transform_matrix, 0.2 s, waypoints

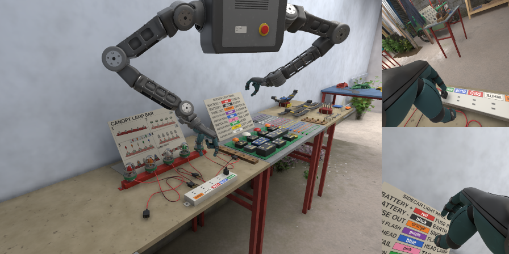R 318 -272 326, 57 10 -82, 80 15 58, 42, tips 15 18 124, 24 75 126, 6 75 125, -10 40 66. L -97 185 147, -15 4 -99, 44 90 -3, 28, tips 15 -17 124, 15 -77 126, 6 -44 75, -10 -40 66. Base. Camera -951 530 588, 90 -28 -32, -31 -95 -2
right matrix: -0.180 0.804 0.567 0.318 0.984 0.149 0.101 -0.272 -0.003 0.576 -0.818 0.326; gripper: 0.042; thumb: 0.015 0.018 0.124; index: 0.024 0.075 0.126; middle: 0.006 0.075 0.125; ring: -0.010 0.040 0.066
left matrix: -0.885 0.442 -0.145 -0.097 0.442 0.896 0.039 0.185 0.148 -0.030 -0.989 0.147; gripper: 0.028; thumb: 0.015 -0.017 0.124; index: 0.015 -0.077 0.126; middle: 0.006 -0.044 0.075; ring: -0.010 -0.040 0.066
base: 0.000 0.000 0.000

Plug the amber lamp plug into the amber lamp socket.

right matrix: -0.179 0.804 0.567 0.318 0.984 0.149 0.100 -0.272 -0.004 0.576 -0.817 0.326; middle: 0.006 0.076 0.125; ring: -0.010 0.041 0.065
left matrix: -0.946 -0.079 -0.314 -0.087 -0.072 0.997 -0.033 0.255 0.316 -0.009 -0.949 0.130; index: 0.015 -0.077 0.125; middle: 0.006 -0.044 0.074; ring: -0.010 -0.040 0.065
base: 0.000 0.001 0.000
